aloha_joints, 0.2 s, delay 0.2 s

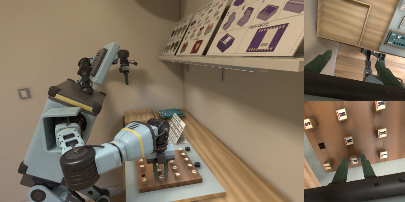R joints 115 76 -82 115 91 -94 -50, 438 -400 64, 0 0 -100, 100 -2 0, 32. L joints 37 134 16 104 139 -98 21, 358 394 352, 0 0 -100, 0 -100 0, 110. Torso joints 367. Base. Camera 326 -1093 554, 14 96 -24, 98 -16 -8
[0.650, 2.342, 0.271, 1.822, 2.425, -1.702, 0.371, 1.00, 2.012, 1.327, -1.434, 2.001, 1.580, -1.635, -0.879, 0.29, 0.367, 0.000, 0.000, 0.000]

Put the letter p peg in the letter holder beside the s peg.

[0.650, 2.342, 0.271, 1.823, 2.425, -1.702, 0.371, 1.00, 1.995, 1.330, -1.439, 2.006, 1.567, -1.615, -0.879, 0.29, 0.367, 0.000, 0.000, 0.000]
